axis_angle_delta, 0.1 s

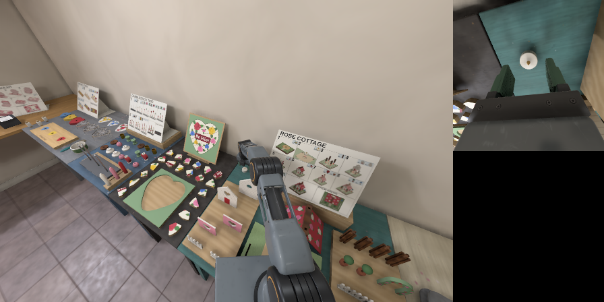R 704 14 43, 18 -11 -98, -54 -84 -1, 58. Base. Camera 24 163 766, 75 -3 -66, -4 -100 0

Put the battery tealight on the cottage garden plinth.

position: 0.1 0.0 -0.3; rotation: 0.11 -0.02 0.99 0.3
base: 0.0 0.0 0.0
